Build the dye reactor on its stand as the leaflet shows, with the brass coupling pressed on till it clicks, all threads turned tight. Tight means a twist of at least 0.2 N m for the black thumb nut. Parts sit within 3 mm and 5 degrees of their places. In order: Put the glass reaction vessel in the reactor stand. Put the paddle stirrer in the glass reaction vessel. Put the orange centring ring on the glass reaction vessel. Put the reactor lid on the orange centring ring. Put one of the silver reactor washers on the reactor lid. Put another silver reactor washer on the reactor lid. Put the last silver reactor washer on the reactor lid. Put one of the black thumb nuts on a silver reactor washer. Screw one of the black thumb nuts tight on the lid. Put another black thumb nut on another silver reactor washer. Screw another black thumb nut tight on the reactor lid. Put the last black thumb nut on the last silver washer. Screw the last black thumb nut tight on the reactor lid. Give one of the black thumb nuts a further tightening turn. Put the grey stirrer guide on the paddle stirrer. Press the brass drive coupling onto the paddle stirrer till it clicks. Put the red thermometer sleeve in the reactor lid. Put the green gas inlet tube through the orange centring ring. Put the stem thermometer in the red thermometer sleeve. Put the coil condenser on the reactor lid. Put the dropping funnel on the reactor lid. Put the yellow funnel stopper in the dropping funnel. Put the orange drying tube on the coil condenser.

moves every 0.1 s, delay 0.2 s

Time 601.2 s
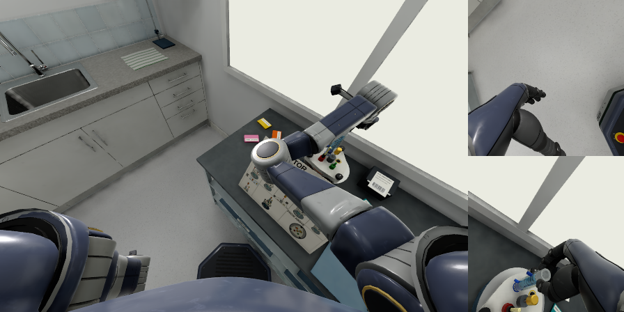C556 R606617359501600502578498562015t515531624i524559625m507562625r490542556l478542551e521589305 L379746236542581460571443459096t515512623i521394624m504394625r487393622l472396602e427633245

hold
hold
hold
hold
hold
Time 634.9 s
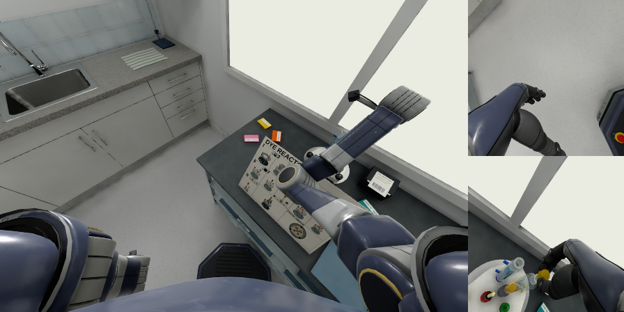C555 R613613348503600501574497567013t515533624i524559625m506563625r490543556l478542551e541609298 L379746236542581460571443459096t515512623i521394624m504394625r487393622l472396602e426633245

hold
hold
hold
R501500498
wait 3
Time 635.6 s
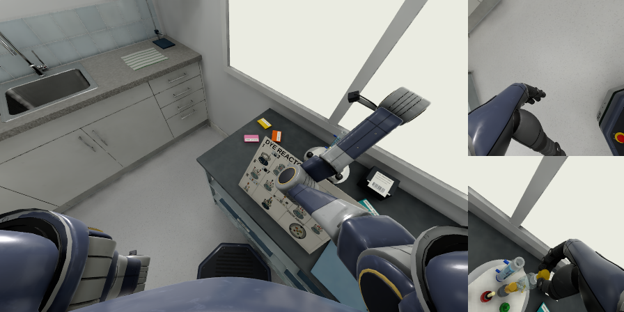C555 R613613348504600501574497567013t515533624i524559625m506563625r490543556l478542551e541609298 L379746236542581460571443459096t515512623i521394624m504394625r487393622l472396602e427633245

R501499498500500501500
R501500498501500502500
R501502498502500502500
R501503498
R501505498501500501500
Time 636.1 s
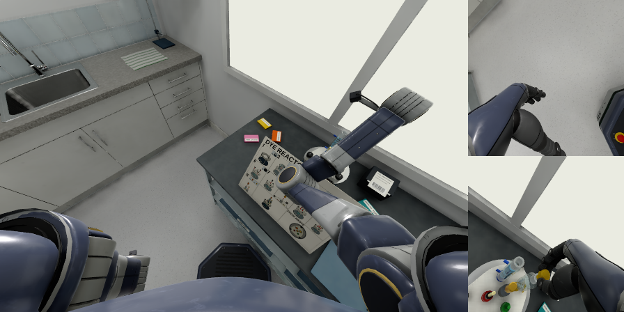C556 R613613348501600502574497567013t515533624i524559625m506563625r490543556l478542551e541609298 L379746236542581460571443459096t515512623i521394624m504394625r487393622l472396602e427633245

R501507498
R501509499t502517494i499495498m499489495
R500510499
R500507499
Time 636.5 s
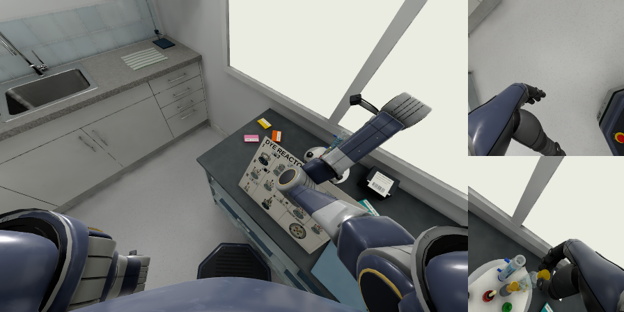C555 R614616348501600503574497567013t515533624i524559625m506563625r490543556l478542551e541610297 L379746236542581460571443459096t515512623i521394624m504394625r487393622l472396602e427633245

hold
hold
Rt500508498i499497499m500494498
Rt500500501i500500501m500499500
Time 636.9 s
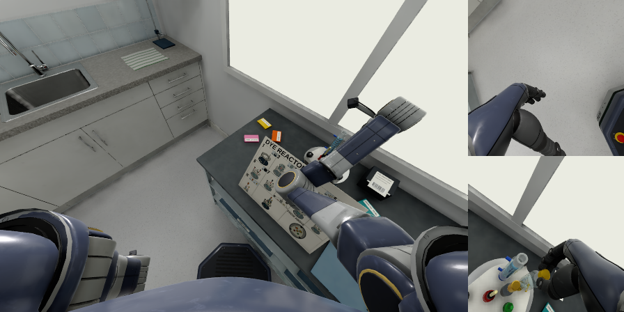C555 R614618348501600503574497567012t516533624i524559625m505563625r490543556l478542551e541611296 L379746237542581460571443459096t515512623i521394624m504394625r487393622l472396602e427633245

Rt500499500i500502500m500501500
Rt500498500i500503500m500503500
Rt500497499i500504499m500504500
Rt500491499i500508500m500508500r500499502l500499501
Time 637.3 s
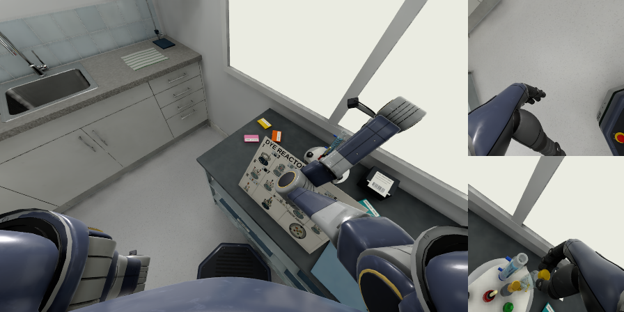C555 R614618348501600503574497567017t516531625i524561625m505565625r490543556l478542551e541611296 L379746237542581460571443459096t515512623i521394624m504394625r487393622l472396602e427633245

Rt500489499i500511500m500510500r500500504l501498504
Rt500491500m501506500r500499504l500499503
Rr500497504l501498505
Ri500502500r500498504l500500503
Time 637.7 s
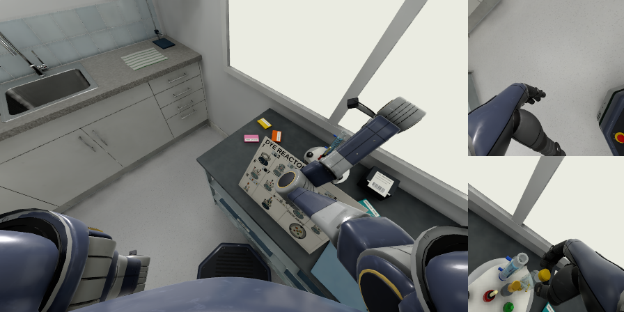C555 R613618348501600503574497567037t515521624i524572625m506574625r490542559l478541554e541611296 L379746236542581460571443459096t515512623i521394624m504394625r487393622l472396602e427633245

Rr500498504l500500503
Rr500500502l500500502
R501494497r500500502
R501484495500501500500r500500502e499491508
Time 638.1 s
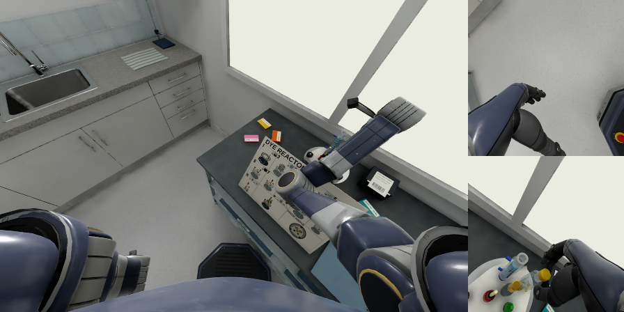C555 R613618348501600503574497567040t515519624i524574625m506574625r490540564l478540558e541611296 L379746236542581460571443459096t515512623i521394624m504394625r487393622l472396602e427633245

R503480485500503500500r500500502l500500501
R506484468500507500500
R510490455500510500500l500499501
R512495448500511500500
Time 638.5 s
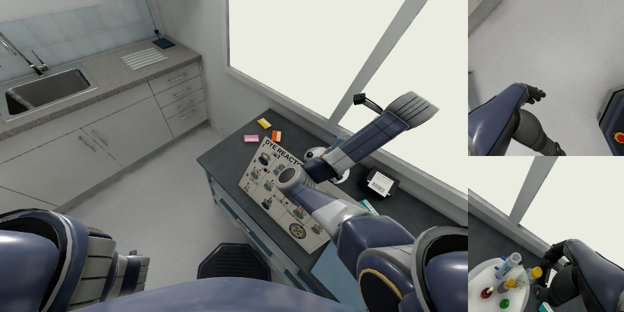C556 R615612341501600503577497563040t515519624i524574625m506574625r490540566l478540559e541609297 L379746236542581460571443459096t515512623i521394624m504394625r487393622l472396602e426633245

R512498445499511500500
R511500445499511501500l501500500e506506495
R511502446499510501500e506505496
R510504446499509500500
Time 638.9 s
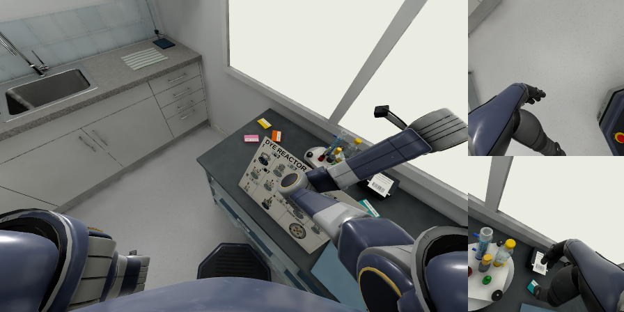C555 R619610318501600503587497549040t515519624i524574625m506574625r490540566l478539560e543613295 L379746237542581460571443459096t515512623i521394624m504394625r487393622l472396602e426633245

R509508446499508500500
R507512446499507500500
R506517447499506500500
R505521449500504501500
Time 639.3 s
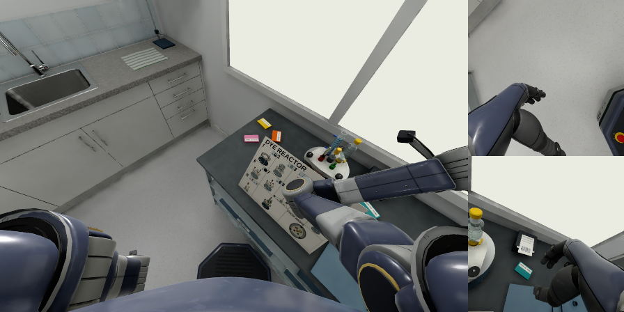C555 R623614294502600502592498538040t515519624i524574625m506574625r490540566l479539559e547617290 L379746237542581460571443459096t515512623i521394624m504394625r487393622l472396602e426633245

R503524451500502501500e502515478
R501528453e496517474
R500531455499499500500e492518468
R499532456e489517467
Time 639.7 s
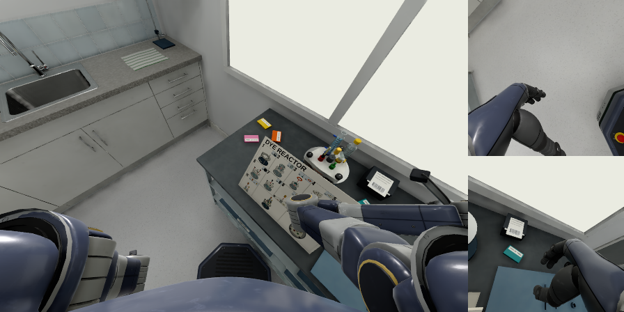C555 R624625273501600502594498535040t515519624i524574625m506574625r490540566l479539559e547625280 L379746237542581460571443459096t515512623i521394624m504394625r487393622l472396602e426633245

R499533456500498500500e489512472
R499533456500498500500e492506484
R501532455500498500500
R503531454499498500500
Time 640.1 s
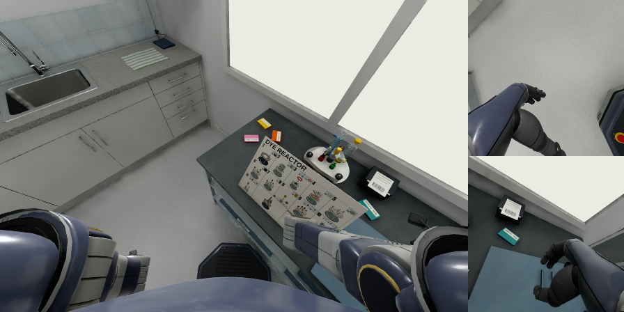C555 R624639254501600502593498537040t515519624i524574625m506574625r490540566l479539559e543630269 L379746237542581460571443459096t515512623i521394624m504394625r487393622l472396602e427633246

R506529453499498500500
R508527453500498500500
R511525452500497500500
R514522451499497500500
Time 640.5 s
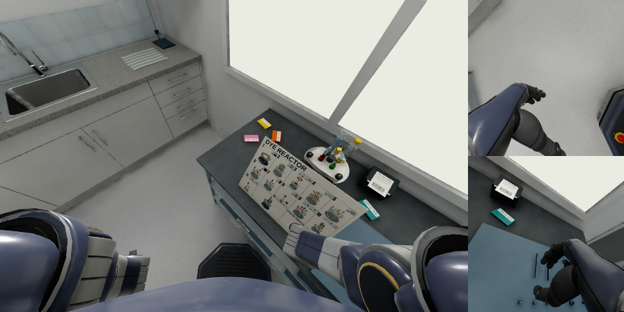C555 R626652234501600501591499541040t515519624i524574625m506574625r490540566l479539559e546633258 L379746237542581460571443459096t515512623i521394624m504394625r487393622l472396602e426633245

R515520450499497501500e492498421
R518517451500497500500
R522514452500496499500
R524512452500496500500
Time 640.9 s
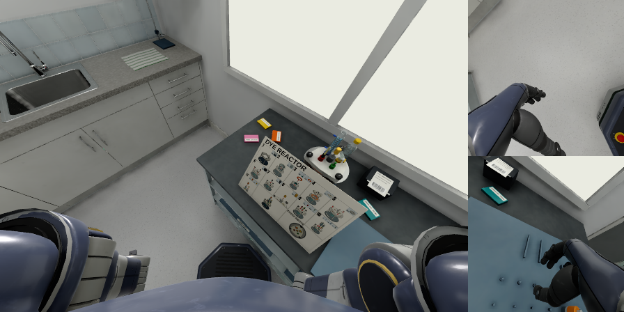C555 R632661213500600501589500545040t515519624i524574625m506574625r490540566l479539559e543633225 L379746237542581460571443459096t515512623i521394624m504394625r487393622l472396602e427633246

R525511453500496500500e520480454
R525511454499496499500
R523511457499497499500
R521513461499497499500
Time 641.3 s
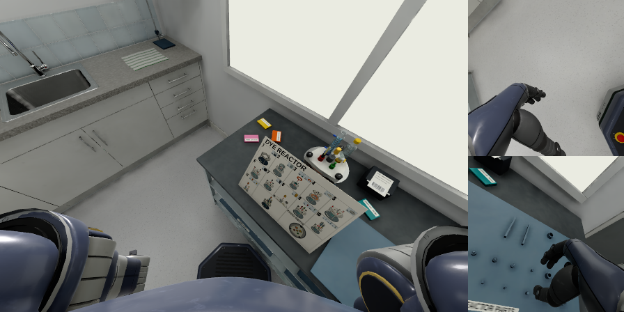C555 R642666192500600500586500551040t515519624i524574625m506574625r490540566l479539559e551624203 L379746237542581460571443459096t515512623i521394624m504394625r487393622l472396602e426633246

R516515473e520482480
R508516487e510490489
R502514496
R500507501500499500500
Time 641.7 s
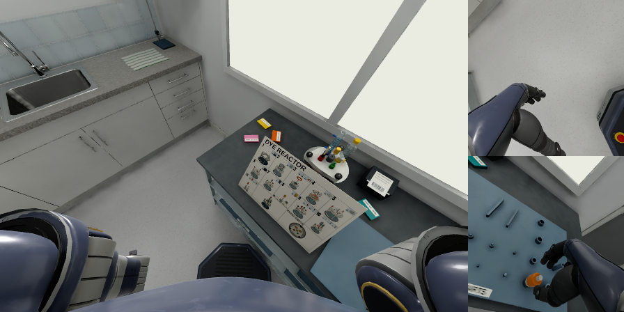C555 R649672179500600500585500553040t515519624i524574625m506574625r490540566l479539559e559616194 L378746237542581460571443459096t515512623i521394624m504394625r487393622l472396602e426633246

hold
hold
hold
hold
hold
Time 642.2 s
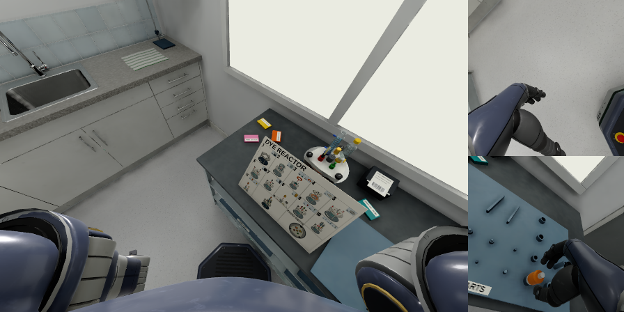C555 R649674179500600500584500554040t515519624i524574625m506574625r490540566l479539559e560616194 L379746237542581460571443459096t515512623i521394624m504394625r487393622l472396602e426633246

R500500502
hold
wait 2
R499506500
R499512500
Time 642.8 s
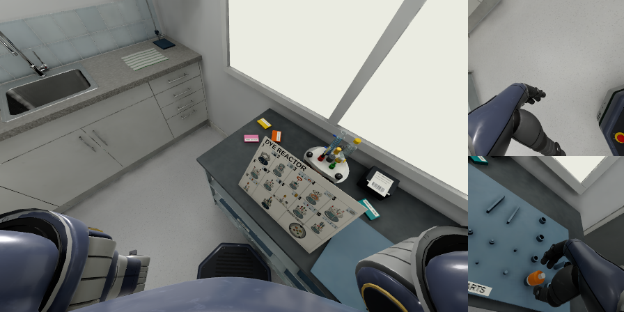C555 R649674179500600500584500554040t515519624i524574625m506574625r490540566l479539559e560616194 L379746237542581460571443459096t515512623i521394624m504394625r487393622l472396602e426633246

R499513501
R499510501
R500506501
hold
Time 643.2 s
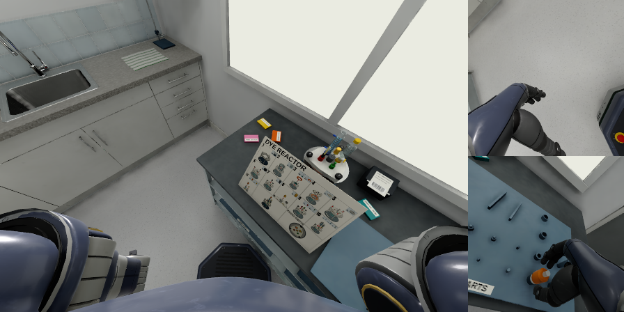C555 R648679179500600500584500554040t515519624i524574625m506574625r490540566l479539559e560617195 L379746237542581460571443459096t515512623i521394624m504394625r487393622l472396602e426633246

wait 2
Rt500505500i500496500m500495500
hold
Rt499505500m500495500
Rt499504500i500496500m500495500
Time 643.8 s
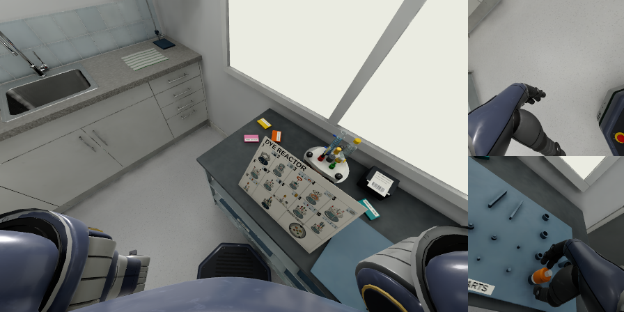C555 R648679179500600500584500554035t516521624i524572625m506571625r490540566l479539559e560617195 L379746237542581460571443459096t515512623i521394624m504394625r487393622l472396602e426633246

Rt500504500m500495500
Rt500504500i500496500m500495500
Rt500505500i500496500m500495500
Rt500502500m500499500
